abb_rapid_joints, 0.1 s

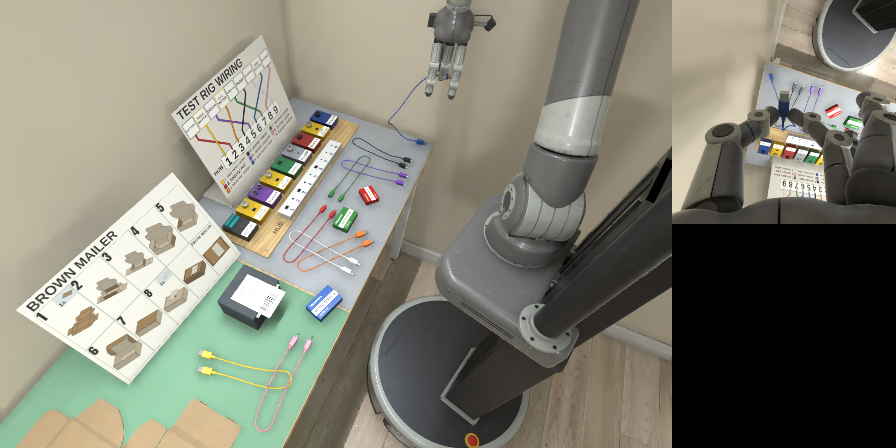R joints 59 24 24 94 -32 77 -173, 476 -361 1127, -1 0 -100, -47 88 1, 10, tips 0 -19 176, 30 101 173, 0 15 178, -30 101 173. Torso joints 813. Base. Camera 64 595 1777, 37 -44 -82, -76 -65 0
MoveAbsJ [59.3,23.9,23.9,93.8,-32.4,77.1,-172.5], vmax, fine, tool0;
g_MoveTo 10.3;
Set_thumb [0.0,-18.6,176.0];
Set_index [30.3,100.8,173.2];
Set_middle [0.0,15.0,178.0];
Set_ring [-30.3,100.8,173.2];
Set_torso [812.6];
Set_base [0.0,0.0,0.0];

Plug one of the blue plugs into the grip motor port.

MoveAbsJ [57.6,23.9,24.4,93.7,-32.7,77.3,-171.4], vmax, fine, tool0;
g_MoveTo 0.0;
Set_thumb [0.0,-13.1,174.3];
Set_middle [0.0,8.1,174.7];
Set_base [0.2,0.0,0.0];
